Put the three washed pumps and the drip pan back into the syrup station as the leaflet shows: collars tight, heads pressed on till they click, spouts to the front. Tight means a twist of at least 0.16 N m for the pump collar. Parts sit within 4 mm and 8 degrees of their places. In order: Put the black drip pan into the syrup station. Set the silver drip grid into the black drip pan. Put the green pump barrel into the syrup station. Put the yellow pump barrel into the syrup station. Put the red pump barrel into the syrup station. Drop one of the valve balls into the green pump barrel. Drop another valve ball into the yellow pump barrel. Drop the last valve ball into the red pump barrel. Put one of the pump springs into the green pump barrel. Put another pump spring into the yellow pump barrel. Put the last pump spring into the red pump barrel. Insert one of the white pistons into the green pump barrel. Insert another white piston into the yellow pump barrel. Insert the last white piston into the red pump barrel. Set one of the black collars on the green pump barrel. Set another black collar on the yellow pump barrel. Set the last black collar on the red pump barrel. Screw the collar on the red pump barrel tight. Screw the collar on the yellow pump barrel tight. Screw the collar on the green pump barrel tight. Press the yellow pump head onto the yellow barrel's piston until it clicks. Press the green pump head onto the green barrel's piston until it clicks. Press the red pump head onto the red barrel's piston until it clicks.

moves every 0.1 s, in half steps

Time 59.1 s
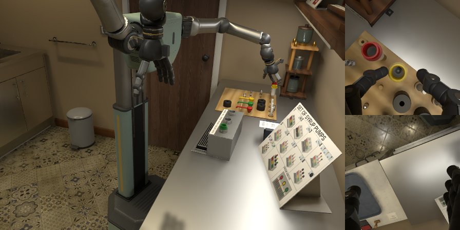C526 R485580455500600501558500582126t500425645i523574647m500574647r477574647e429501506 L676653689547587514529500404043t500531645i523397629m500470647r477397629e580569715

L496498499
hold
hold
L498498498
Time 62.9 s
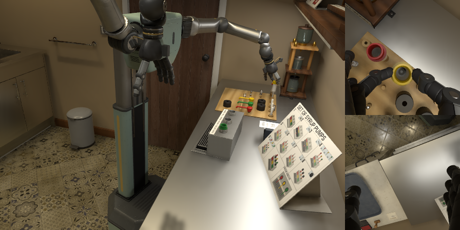C526 R485580455500600501558500582126t500425645i523574647m500574647r477574647e429501506 L675649691548587514528500404025t500522644i523422645m500480646r477421644e578569716

L489412491502508500500
L472414475500516500500
L456426458500520500500
L441442439500522502500
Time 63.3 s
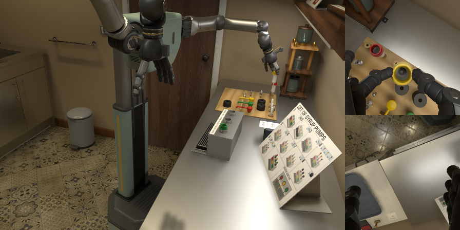C526 R485580455500600501558500582126t500425645i523574647m500574647r477574647e429501506 L668632683550586508517500401025t500522644i523422645m500480646r477422645e574566721

L432456428500524502500
L425466423500524500500
L423476422500524500500
L423482420498524502500
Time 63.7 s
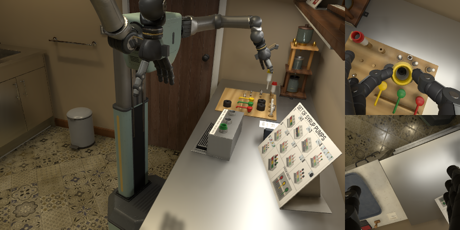C526 R485580455500600501558500582126t500425645i523574647m500574647r477574647e429501506 L653626666551586500498501400025t500522644i523422645m500480646r477422645e571565723

L423488420498524502500
L423492420500524502500
L423494420500524502500
L423492420500524500500
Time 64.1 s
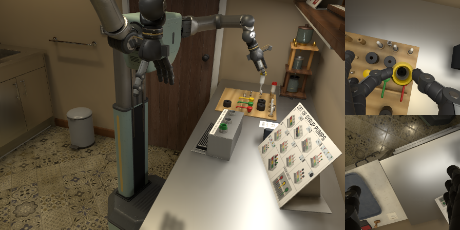C526 R485580455500600501558500582126t500425645i523574647m500574647r477574647e429501506 L636624648549587491480501402025t500522644i523422645m500480646r477422645e573565722

L423492420498526500500e519492477
L423492422498524502500e524490470
L423492422500524502500e531484461
L425492421500524500500e535478457
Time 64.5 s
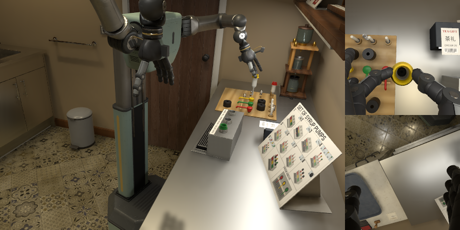C526 R484580455500600501558500582126t500425645i523574647m500574647r477574647e429501506 L620623630547587482463500407025t500522644i523422645m500480646r477422645e579562716

L425492421500524500500e537474449
L423492422500524502500e539470444
L423492422500524502500e540464434
L421492420500526500500e536450426
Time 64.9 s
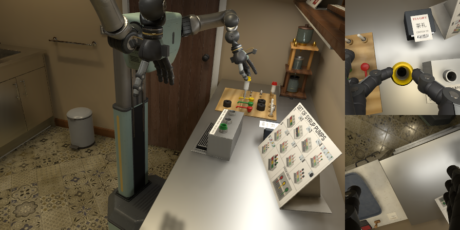C526 R485580455500600501558500582126t500425645i523574647m500574647r477574647e429501506 L604621612542587474446500416025t500522644i523422645m500480646r477422645e587556703

L423494420500526500500e529434419
L425492421498524502500e517420413
L423490422500524502500e511418406
L425492425500524500500e509438402
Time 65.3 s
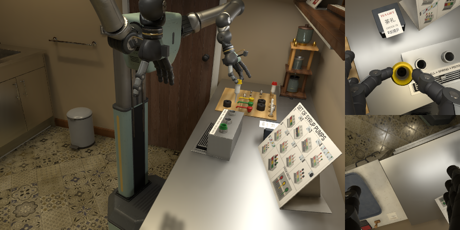C526 R484580455500600501558500582126t500425645i523574647m500574647r477574647e429502506 L587620595537587467432501427025t500522644i523422645m500480646r477422645e592539684

L423492424500524500500e508458398
L425492421498524502500e502472399
L429496423498524502500e499480403
L438500428498522500500e496488412
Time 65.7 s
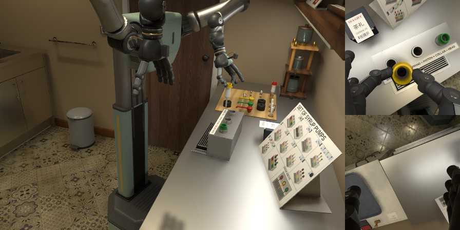C526 R484580454500600501558500582126t500425645i523574647m500574647r477574647e429501506 L572619577530587461420501440025t500522644i523422645m500480646r477422645e592531661

L454508442498518500500
L474516459500514500500
L493516479500508500500
L499508494
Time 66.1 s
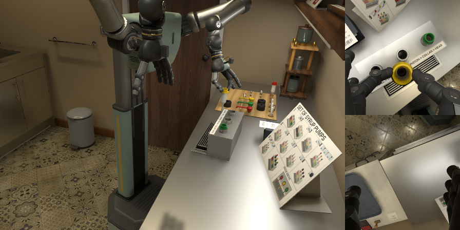C526 R484580454500600501558499582126t500425645i523574647m500574647r477574647e429501506 L567622568527587458415501447025t500522644i523422645m500480646r477422645e592532649

hold
hold
hold
hold
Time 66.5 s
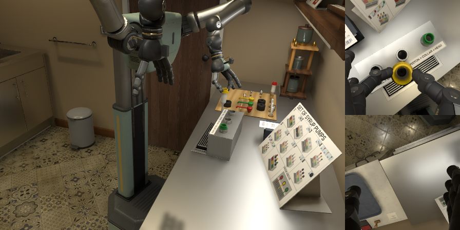C526 R484580455500600501558499582126t500425645i523574647m500574647r477574647e429501506 L567622568527587458415501447025t500522644i523422645m500480646r477422645e592532649

hold
L501500506
hold
hold
